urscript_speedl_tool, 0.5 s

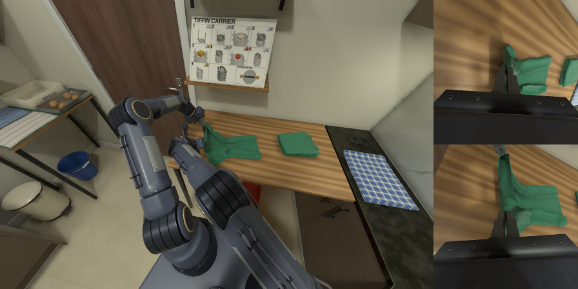R -79 580 508, 31 68 67, 91 -41 -1, 4. L -79 583 680, 48 84 24, 87 -49 0, 3. Base. Head 29 49. Camera 719, 0 75 66, 100 0 0

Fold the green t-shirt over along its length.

speedl(in_tool([-0.034, -0.089, 0.041, -0.06, -0.01, -0.06]), a=5) # right
rq_move(240) # right
speedl(in_tool([-0.010, -0.094, 0.042, -0.20, 0.01, -0.04]), a=5) # left
rq_move(242) # left
set_base([0.000, 0.000, 0.000])
set_head([0.00, 0.00])
